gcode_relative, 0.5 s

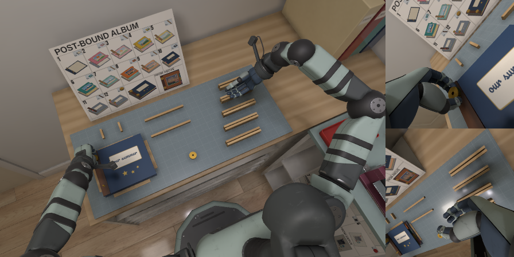R 507 -171 188, -2 96 -28, 16 -28 -95, 17, tips 13 24 104, 17 54 105, 3 54 105, -11 55 102. L 504 329 63, -1 0 -100, -100 -5 1, 18, tips 13 -25 104, 19 -55 105, 4 -55 104, -8 -36 47. Base. Camera 154 119 952, 33 -15 -93, -40 -92 1

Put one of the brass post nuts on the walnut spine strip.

T1 G91 G1 X0.4 Y0.5 Z-0.1
T2 G91 G1 X0.5 Y0.5 Z0.8 A-0.1 B-0.7 C-37.5 S2.6
